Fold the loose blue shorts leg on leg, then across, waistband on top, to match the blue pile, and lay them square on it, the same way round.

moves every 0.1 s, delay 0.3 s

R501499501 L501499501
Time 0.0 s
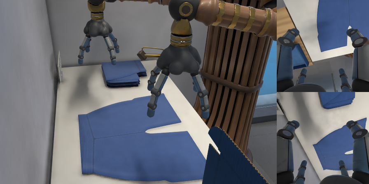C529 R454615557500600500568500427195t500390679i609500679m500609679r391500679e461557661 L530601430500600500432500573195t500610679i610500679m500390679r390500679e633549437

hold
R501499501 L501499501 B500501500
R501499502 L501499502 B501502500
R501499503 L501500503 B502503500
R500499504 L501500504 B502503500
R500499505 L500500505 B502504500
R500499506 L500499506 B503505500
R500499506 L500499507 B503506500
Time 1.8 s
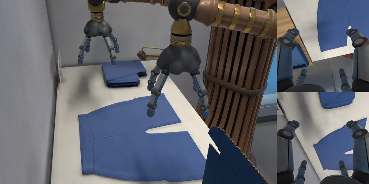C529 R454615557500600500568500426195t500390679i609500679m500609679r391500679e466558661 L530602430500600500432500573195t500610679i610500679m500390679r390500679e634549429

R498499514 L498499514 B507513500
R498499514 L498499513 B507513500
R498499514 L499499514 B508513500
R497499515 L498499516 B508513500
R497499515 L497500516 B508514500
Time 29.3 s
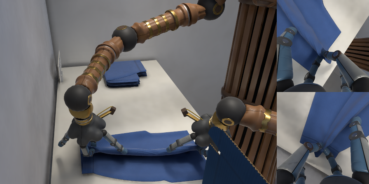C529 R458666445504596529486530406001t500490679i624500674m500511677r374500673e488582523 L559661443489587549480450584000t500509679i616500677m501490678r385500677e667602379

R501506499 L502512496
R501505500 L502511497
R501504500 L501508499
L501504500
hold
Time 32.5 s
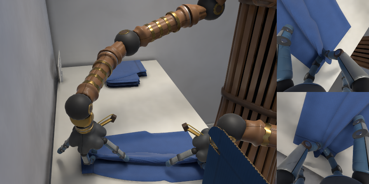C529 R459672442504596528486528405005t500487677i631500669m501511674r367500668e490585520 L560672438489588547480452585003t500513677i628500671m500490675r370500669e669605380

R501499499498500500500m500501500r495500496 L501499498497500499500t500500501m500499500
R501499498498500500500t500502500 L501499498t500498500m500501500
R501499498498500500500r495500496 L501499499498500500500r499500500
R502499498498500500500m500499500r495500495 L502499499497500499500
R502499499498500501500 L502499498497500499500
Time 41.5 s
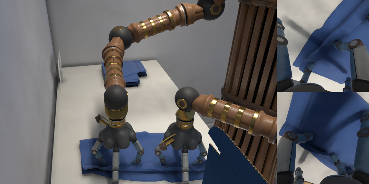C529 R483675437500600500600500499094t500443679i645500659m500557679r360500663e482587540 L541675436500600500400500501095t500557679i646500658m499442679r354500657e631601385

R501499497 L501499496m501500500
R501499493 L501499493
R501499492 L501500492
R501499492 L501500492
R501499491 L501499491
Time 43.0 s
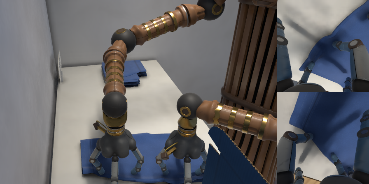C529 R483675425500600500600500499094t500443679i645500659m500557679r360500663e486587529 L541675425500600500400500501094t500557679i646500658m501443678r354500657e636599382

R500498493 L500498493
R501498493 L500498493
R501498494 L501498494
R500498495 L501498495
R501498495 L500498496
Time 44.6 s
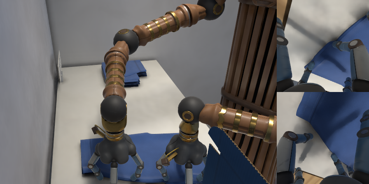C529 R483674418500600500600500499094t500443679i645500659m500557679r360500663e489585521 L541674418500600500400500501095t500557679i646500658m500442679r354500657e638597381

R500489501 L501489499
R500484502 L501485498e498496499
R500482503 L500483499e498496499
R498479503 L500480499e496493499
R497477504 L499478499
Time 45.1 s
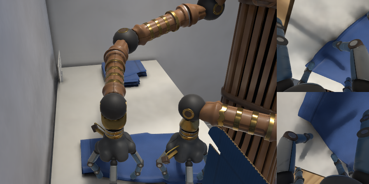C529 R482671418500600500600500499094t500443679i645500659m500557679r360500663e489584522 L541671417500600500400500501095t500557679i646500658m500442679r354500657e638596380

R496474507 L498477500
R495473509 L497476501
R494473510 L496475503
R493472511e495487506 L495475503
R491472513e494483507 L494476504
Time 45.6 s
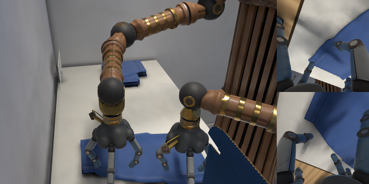C529 R480659420500600499600500499094t500443679i645500659m500557679r360500663e486578525 L540660416500600500400500501095t500557679i646500658m500442679r354500657e638591379

R491473514 L493477505
R489473516 L493477506
R489475515 L493479506
R489477515 L493481506
R491480514 L493484506
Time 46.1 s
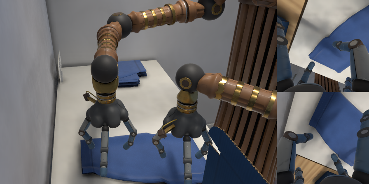C529 R476644427500600499600500499094t500443679i645500659m500557679r360500663e482570531 L536646418500600500400500501095t500557679i646500658m500442679r354500657e633584378

R492483512 L494487505
R494487509 L496489504
R497492505 L498494502
R500497502 L500498501
hold
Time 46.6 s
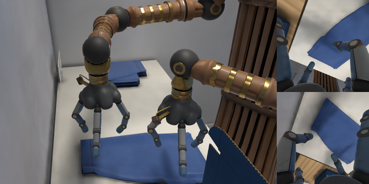C529 R470633434500600499600500499094t500443679i645500659m500557679r360500663e479565539 L532638421500600500400500501095t500557679i646500658m500442679r354500657e628579379

hold
hold
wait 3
L502500500
hold
L501499500
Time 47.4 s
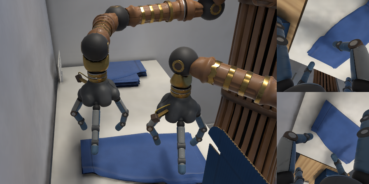C529 R469632435500600500600500499094t500443679i645500659m500557679r360500663e479565540 L532637422500600500400500501095t500557679i646500658m500442679r354500657e627578379

hold
R500500502t500506500m500494500 L503497501
R498502503500499500500t500512500m500489500 L508495501
R496504504t500513500m500488500e500500499 L512493500
R495506505500498500500t500512500m500488500 L515491500e509496496
R494507506t500506500m500495500 L518489500e513483493
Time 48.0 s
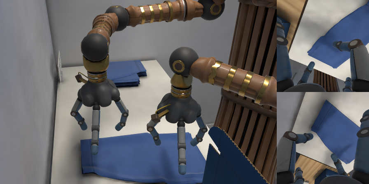C529 R469632435500600500600500499092t500444679i645500659m500556679r360500663e479565540 L532636421500600500400500501095t500557679i646500658m500442679r354500657e627578379

R494508507500498500500t500504500m500495500 L520487500e515479492
R494511508500498500500t500503499i501500499m500496499r494500495 L523488500e516487493
R492511507500497500500t500508497i499500501m500489496r497500497 L524487500e517493494
R491512507500497501500t500501500i501500499m500499500r495500495 L526488499e518497495
R492513507500497501500t500498501i502500498m500501501r497500497 L527488499e520498495
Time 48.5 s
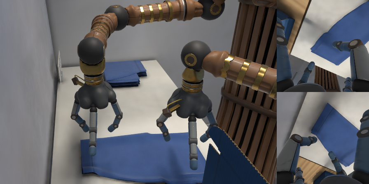C529 R466636438500600500600500503062t500460679i645500659m500542679r360500663e478565542 L541632421499600500400499501095t500557679i646500658m500442679r354500657e634572376

R493514507500497500500 L529488499e523489494
R494515507500497500500 L530488499e523476494
R494516507499497500500i503500497 L531489499e524479495
R493516506499497500500 L531489499
R493516506500497501500 L531490498
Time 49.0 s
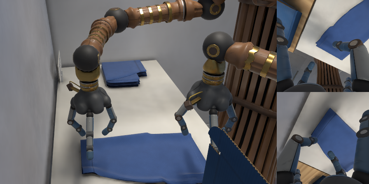C529 R461643441500600500600500508056t500462679i644500659m500538678r355500658e478568545 L553626421499600500400499501095t500557679i646500658m500442679r354500657e647567372

R495517505500497501500 L532492498
R496517505500497500500 L532493499
R496516504500497500500 L531494499
R496516504 L529495498
R497517504500498501500 L528495498
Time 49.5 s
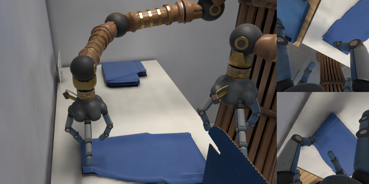C529 R457653444500600500599500514057t500462679i644500660m500539679r354500657e478575547 L572620419499600500400499501095t500557679i646500658m500442679r354500657e663560369

R498516503500497500500 L527496498
R499514502499497500500 L525497499
R499513502499498501500e502504497 L523498499
R499512503500498501500e503504497 L521499499e519504502
R499509502e503506495 L518499499e516505502
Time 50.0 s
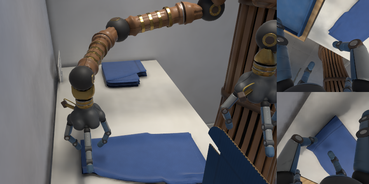C529 R455663446500600500598499520057t500462679i644500660m500539679r354500657e479580547 L588617418499600500400499501095t500557679i646500658m500442679r354500657e680560370

R500509501500499500500e502505494 L515499499e513503504
R501505501e502504496 L510499500e508501501
R501501501e501502496
L501499501
hold
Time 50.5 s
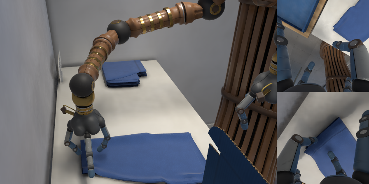C529 R454670446500600500597500523057t500462679i644500660m500539679r354500657e480582547 L599617417499600500400499501095t500557679i646500658m500442679r354500657e692561372

hold
hold
R500501501
R500504501
R500506501500500499500
R499506501
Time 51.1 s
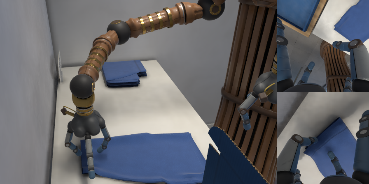C529 R454670446500600500597500523057t500462679i644500660m500539679r354500657e479582547 L600617417500600500400500501095t500557679i646500658m500442679r354500657e693561372

R499507501
R499507501500500499500
R499507500
R499506500
R500505501
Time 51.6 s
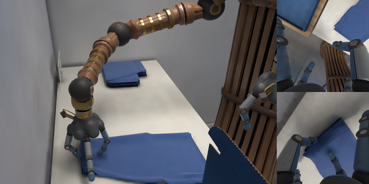C529 R454674446501600500597499523057t500462679i644500660m500539679r354500657e480585546 L600617417500600500400500501095t500557679i646500658m500442679r354500657e693561372

R500504501
R500502501500500500500
hold
hold
R501501501t500505500i502500498m500497501
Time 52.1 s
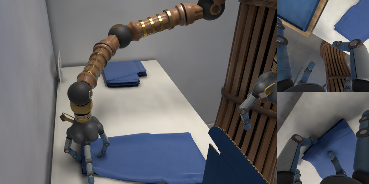C529 R453677446502600500597498523057t500462679i644500660m500538678r354500657e481586545 L600617417500600500400500501095t500557679i646500658m500442679r354500657e693561372

R503501502
R503501502t500505500m500496501
R503502502t500505500m500496501
R503502502t500505500m500496500
R503502502t500506499m500495500
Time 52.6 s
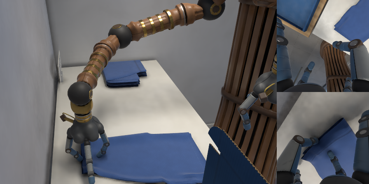C529 R454677446502600500597498523050t500466679i643500661m500536678r354500657e481587545 L600617417500600500400500501095t500557679i646500658m500442679r354500657e693561372

R503502502t500506499m500496500
R504501502t500505500m500496501
R503501502t500505500m500496501
R503501502t500505500m500496501
R503502502t500506499m500496500
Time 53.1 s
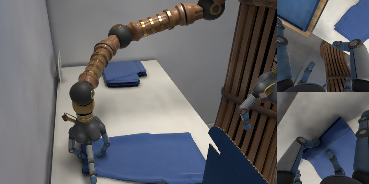C529 R455677447502600501597497523036t500473679i642500661m500530678r354500657e481587546 L600617417500600500400500501095t500557679i646500658m500442679r354500657e693561372

R503502502t500506499m500495500
R503502502t500506500
R503502502t500505500m500496501
R503502502t500506499m499501500
R504502502t500508496m499493497r501500501
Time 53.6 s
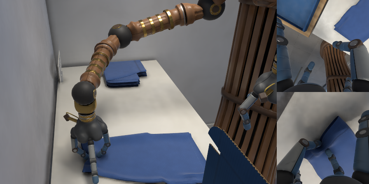C529 R457677447502600500597498523023t500480679i642500661m500523678r354500657e481587547 L600617417500600500400500501095t500557679i646500658m500442679r354500657e693561372

R504502503t500519489i500500499m500477487r506500505
R504502502t500527482i496500503m500464476r507500506
Rt500526482i493500505m500465474r508500506
R501500501i494500504m501468476r508500506
Ri497500502r508500506
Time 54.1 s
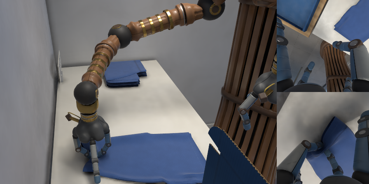C529 R458677448502600500597498523007t500488677i640500663m500515675r357500660e481587548 L600617417500600500400500501095t500557679i646500658m500442679r354500657e693561372

Ri499500500r508500505
Rr508500505
Rr508500505
Rr508500505
Ri505500497r509500505
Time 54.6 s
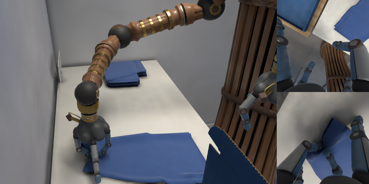C529 R459677448502600500597498523004t500489676i626500673m499513674r370500669e481588548 L600617417500600500400500501095t500557679i646500658m500442679r354500657e693561372

Rr508500504
hold
Rr504500502
hold
R501499501
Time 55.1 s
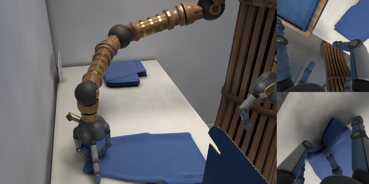C529 R459677448502600500597498523004t500489676i627500672m499513674r382500676e481588548 L600617417500600500400500501095t500557679i646500658m500442679r354500657e693561372

R502494501500500501500
R503489502499500502500
R504486502e497490501
R505485502e498491501
R506483502e498492499
R508483503e498493500
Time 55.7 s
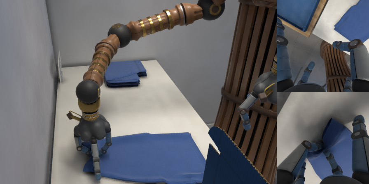C529 R459675448500600500597500523004t500489676i629500671m498513674r385500677e480587549 L600617417500600500400500501095t500557679i646500658m500442679r354500657e693561372

R510482503
R511481504
R512480504
R514480504
R515481504
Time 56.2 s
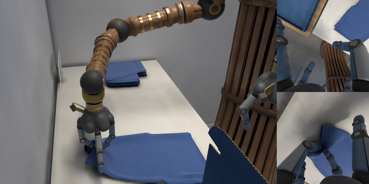C529 R463666449500600500597500523004t500489676i629500671m498513674r385500677e478581552 L600617417500600500400500501095t500557679i646500658m500442679r354500657e693561372

R516481504
R517481504
R517480504e498489500
R517481505
R518482506
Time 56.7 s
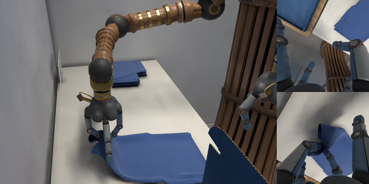C529 R471656450500600499597500523004t500489676i629500671m498513674r385500677e477577555 L600617417500600500400500501095t500557679i646500658m500442679r354500657e693561372

R519482505
R520483505
R521483505
R521484505
R521485505
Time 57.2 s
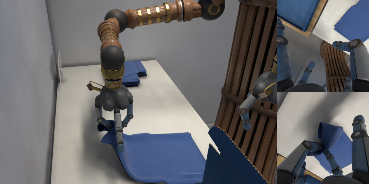C529 R481646453500600499597500523004t500489676i629500671m498513674r385500677e476572558 L600617417500600500400500501095t500557679i646500658m500442679r354500657e693561372

R521485506e499491499
R521486506e500492496
R521487506
R521488505
R521489505
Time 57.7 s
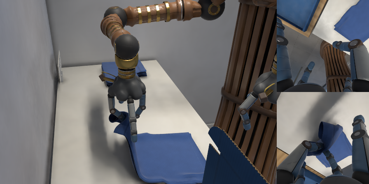C529 R492637455500600499597500523004t500489676i629500671m498513674r385500677e475569559 L600617417500600500400500501095t500557679i646500658m500442679r354500657e693561372

R520490505
R519492505
R518493505
R517494505e500496496
R515496504
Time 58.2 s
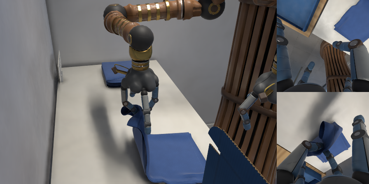C529 R503631457500600499597500523004t500489676i629500671m498513674r385500677e475567558 L600617417500600500400500501095t500557679i646500658m500442679r354500657e693561372

R512497504
R507498503
hold
R500499501
hold
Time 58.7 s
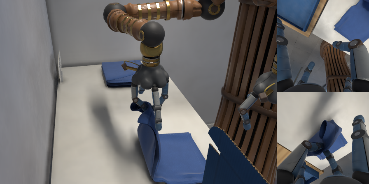C529 R512629459500600500597500523004t500489676i629500671m498513674r385500677e475565557 L600617417500600500400500501095t500557679i646500658m500442679r354500657e693561372

hold
hold
hold
hold
hold
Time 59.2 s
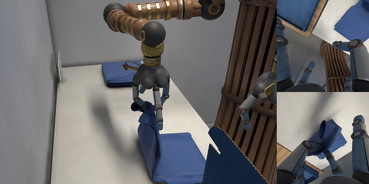C529 R512629459500600500597500523004t500489676i629500671m498513674r385500677e475565557 L600617417500600500400500501095t500557679i646500658m500442679r354500657e693561372

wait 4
R505499502500500501500
R509500503
R512502504500500501500
R514503504500500501500
R515503504499500502500
R516504505
